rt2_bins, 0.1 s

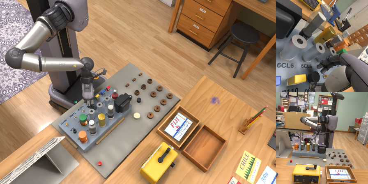R 391 -357 97, 1 0 -100, 50 -86 0, 32, tips 12 17 104, 20 62 106, 5 61 105, -8 35 51. Base. Camera 777 -835 1089, -17 54 -82, 89 44 11

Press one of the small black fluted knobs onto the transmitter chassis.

0 125 133 127 128 128 128 154 128 128 128 128 127 127 128 128 128 128 128 129 128 128 128
